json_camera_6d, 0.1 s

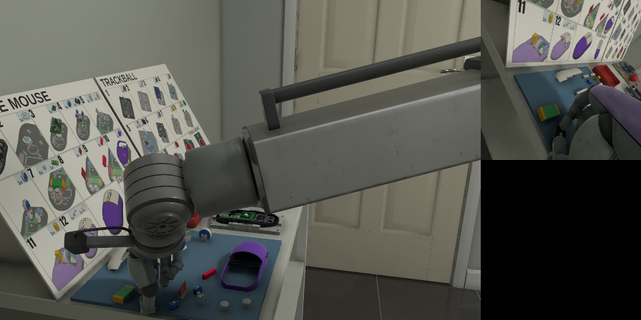R -129 196 612, -1 96 29, -26 -28 92, 0, tips 18 34 104, 19 60 104, 6 36 86, -9 31 77, -18 32 69. Base. Camera 371, 1 -96 -29
{"arm": {"position": [-0.129, 0.196, 0.612], "rotation": [-0.965, 0.070, -0.251, -0.261, -0.281, 0.923], "gripper": 0.000, "thumb": [0.018, 0.034, 0.104], "index": [0.019, 0.060, 0.104], "middle": [0.006, 0.036, 0.086], "ring": [-0.009, 0.031, 0.077], "little": [-0.018, 0.032, 0.069]}, "base": [0.000, 0.000, 0.000]}

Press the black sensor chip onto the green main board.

{"arm": {"position": [-0.129, 0.196, 0.612], "rotation": [-0.965, 0.070, -0.253, -0.262, -0.283, 0.923], "gripper": 0.000, "thumb": [0.018, 0.038, 0.102], "index": [0.019, 0.056, 0.102], "middle": [0.006, 0.034, 0.082], "ring": [-0.008, 0.030, 0.074], "little": [-0.016, 0.031, 0.065]}, "base": [0.000, 0.000, 0.000]}
